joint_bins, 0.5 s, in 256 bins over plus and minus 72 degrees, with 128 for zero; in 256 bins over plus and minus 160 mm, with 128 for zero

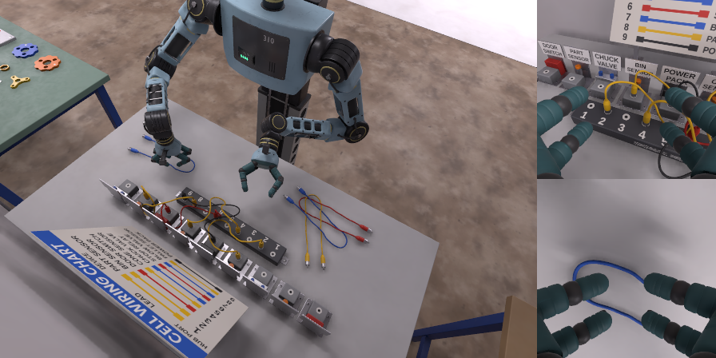R joints 29 34 -47 103 45 -99 104, 424 -162 41, -2 1 -100, 54 -84 -2, 25, tips 19 -21 109, 19 21 109, -19 20 109, -19 -20 109. L joints -17 26 -35 138 129 74 -27, 428 204 183, 88 31 -35, 33 -94 0, 64, tips 19 40 123, 19 -40 123, -19 -40 124, -19 40 124. Torso joints 770. Base. Camera 807 419 930, -49 -24 -84, -52 85 6

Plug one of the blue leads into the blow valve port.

129 150 135 125 147 139 65 57 128 128 128 128 128 128 128 128 128 128 128 128 128 128 128 128 128 128 128 145 128 128 128 128 128 128 128 128 128 128 128 128 128 128 128 128
